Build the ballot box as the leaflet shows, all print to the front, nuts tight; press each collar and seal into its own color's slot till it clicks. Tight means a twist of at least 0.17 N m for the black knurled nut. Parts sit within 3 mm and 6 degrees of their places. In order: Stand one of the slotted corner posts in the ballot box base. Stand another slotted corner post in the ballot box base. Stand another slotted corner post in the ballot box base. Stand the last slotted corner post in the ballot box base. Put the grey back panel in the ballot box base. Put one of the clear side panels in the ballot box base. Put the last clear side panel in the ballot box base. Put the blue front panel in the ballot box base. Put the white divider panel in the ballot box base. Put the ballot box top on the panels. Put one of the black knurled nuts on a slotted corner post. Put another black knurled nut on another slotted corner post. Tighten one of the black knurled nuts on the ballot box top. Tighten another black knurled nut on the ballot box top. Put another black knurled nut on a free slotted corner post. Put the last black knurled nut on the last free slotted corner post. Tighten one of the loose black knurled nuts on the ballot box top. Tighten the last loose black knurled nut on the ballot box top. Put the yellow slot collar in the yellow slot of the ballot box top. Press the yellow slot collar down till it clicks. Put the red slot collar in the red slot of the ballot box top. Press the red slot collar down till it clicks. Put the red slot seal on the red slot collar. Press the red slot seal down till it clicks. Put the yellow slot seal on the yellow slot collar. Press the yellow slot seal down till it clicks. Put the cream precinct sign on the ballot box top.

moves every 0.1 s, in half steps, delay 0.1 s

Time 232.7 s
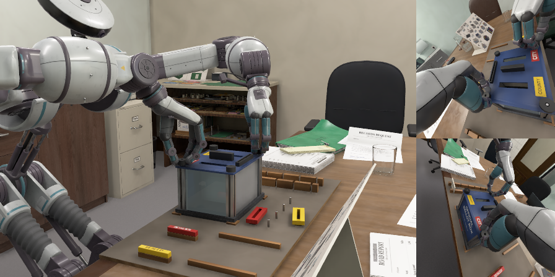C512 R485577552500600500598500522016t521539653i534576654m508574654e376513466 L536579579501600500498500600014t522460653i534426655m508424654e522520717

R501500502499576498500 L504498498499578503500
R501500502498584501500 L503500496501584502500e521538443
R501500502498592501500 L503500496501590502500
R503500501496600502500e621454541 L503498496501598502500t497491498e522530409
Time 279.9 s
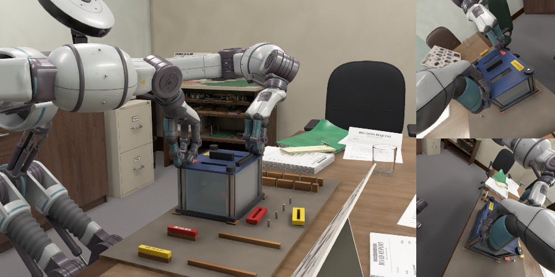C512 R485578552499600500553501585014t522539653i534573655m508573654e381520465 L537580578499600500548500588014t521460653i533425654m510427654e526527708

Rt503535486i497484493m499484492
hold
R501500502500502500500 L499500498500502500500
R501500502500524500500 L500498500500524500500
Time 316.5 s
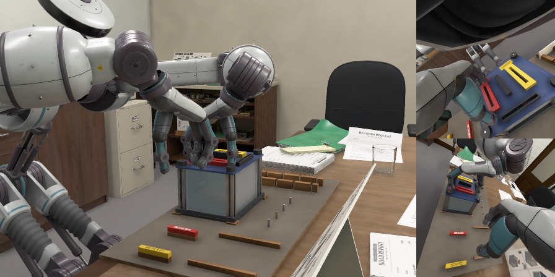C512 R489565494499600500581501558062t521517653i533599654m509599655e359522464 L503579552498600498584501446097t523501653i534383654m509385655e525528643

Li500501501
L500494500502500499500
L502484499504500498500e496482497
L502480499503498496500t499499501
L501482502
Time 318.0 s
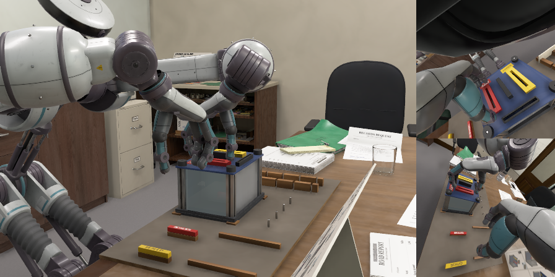C512 R489565494499600500581501558062t521517653i533599654m509599655e359522464 L504575552499600500584500446079t522491653i534391655m509393655e525524643

Lt500496500i500504500m500505500
Lt500496500i500504500m500504500
Lt500499500i499500500m500501500
Lt500495500i499503499m500502499
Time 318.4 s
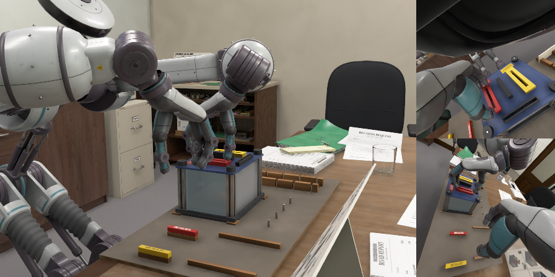C512 R489565494499600500581501558062t521517653i533599654m509599655e359522464 L504575552499600500584500446066t522485653i534398655m509399655e525524643

Lt500499500i500502500m500501500
Lt500497500m500502500
Lt500493500i500503500m500505500
L502502499t500501500i500501500m500501500
L502506499m500499500
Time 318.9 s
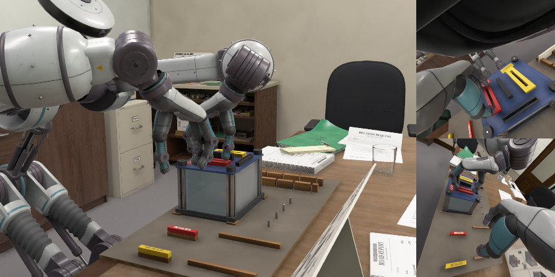C512 R489565494499600500581501558062t521517653i533599654m509599655e359522464 L504575552499600500584500446057t522480653i533401655m509403654e525524643

L500510500
L500512500
L500510500
L500512500
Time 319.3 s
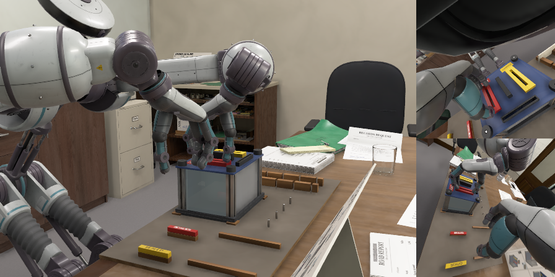C512 R489565494499600500581501558062t521517653i533599654m509599655e359522464 L504577552499600500584501446062t522483653i534401655m509401654e525525643

L500512500
Li500499500
hold
Lt500499500i500498500
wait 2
R500512504500496500500t500503500i500497500m500496499 L500498500
R499528512500490500500t500507500i500493500m500492499 L502482499500498500500m500498501e499484503
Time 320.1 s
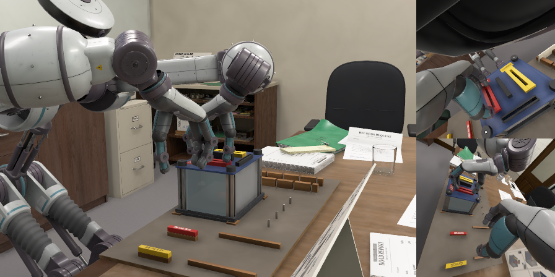C512 R489565494499600500581501559061t522517653i533599654m509598655e359522464 L504577552499600500584501446062t522483653i534401654m509401654e525526643

R498554523500480500500t500510500i500490500m500490499 L505464506500486500500m500499500
R497572535500474500500t500511500i500489500m500489500 L511454517500474500500
R495586545502468499500t500510500i500489500m500489500e521520497 L521458534499464498500i500501500m500501500
R494592547502466499500t500509500i500496500m500496500e526520498 L532470547500460500500
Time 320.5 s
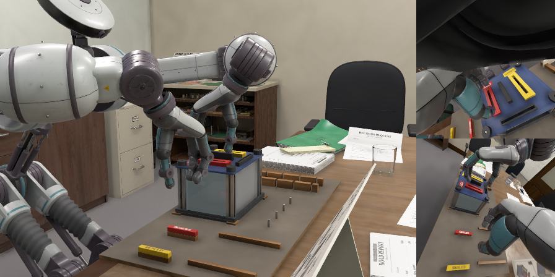C512 R488579500499600500570501572036t522529653i533586654m509585654e362526463 L506569555500600501592500460062t522483653i534400655m509400654e526521649

R495594545499466498500t500502500i500496500m500496500e530522498 L537480553498458501500
R497592544500468500500t500503500e528526497 L538488555498458501500
R496578538502472499500t500505498i500497499m500496499e529524499 L538492555498458501500
R496562529502478499500t500501500i501500500m500499500 L538492555499458503500
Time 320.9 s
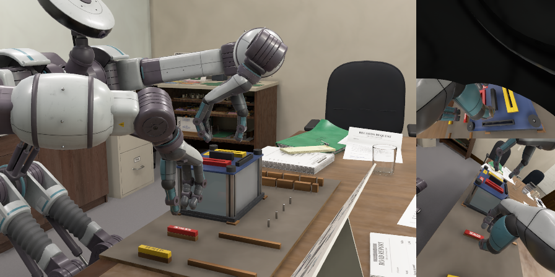C512 R487597509500600499552500585027t522534653i533582654m509581654e368531463 L513566566500600500599500489062t522483653i534401655m509401655e529520667

R496542520500484500500t500502500i500499500m500499500 L537496557501458502500e504500589
R497526513500490500500t501511498i499495500m500495499 L537500557500460500500e500500591
R501510506t500500501i500499500m500501500 L537500557500460500500e497498589
Rm500502501 L536500556498458501500e494502588
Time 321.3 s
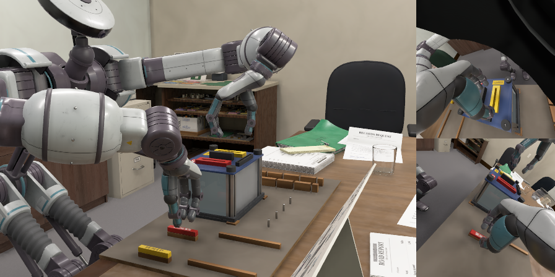C512 R487603512500600500545500589016t522541652i533579654m509578653e370533463 L521566578500600500598500518062t522483653i534401655m509401655e529520686

R500500500t499493501 L538498555498458501500e491504589
L539502557498458501500e488506588
L538500555500460500500e484502586
L536498556500460500500e481498583
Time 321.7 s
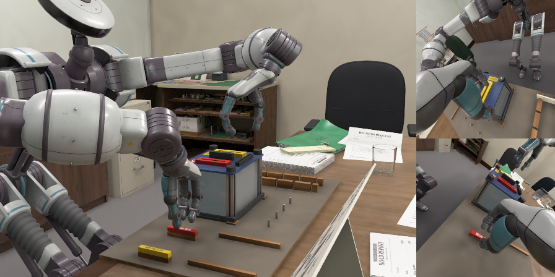C512 R487603512501600500545500589026t521535653i534581654m509581655e370533463 L529566589500600500589500546062t522483653i534401655m509401655e526521704

L536496556500458500500e478500582
L537498557498458501500e475500581
L537502557500460500500
L538500555500460500500
